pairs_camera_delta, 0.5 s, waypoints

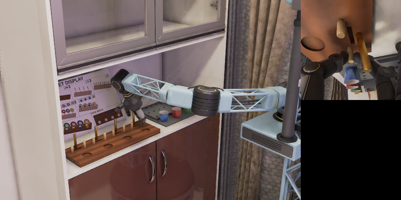R -49 100 2188, 34 72 61, -47 -43 77, 5, tips 0 -15 175, 30 98 175, 0 13 178, -30 97 176. Camera 970, -1 -93 -37

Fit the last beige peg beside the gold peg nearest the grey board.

position x=+1 y=+4 z=+1 rotation rx=+0.0 ry=-0.1 rz=+0.1 grip=-5 thumb thumb_x=+0 thumb_y=+20 thumb_z=-10 index index_x=+0 index_y=+0 index_z=+0 middle middle_x=+0 middle_y=-32 middle_z=-17 ring ring_x=+0 ring_y=+0 ring_z=+0
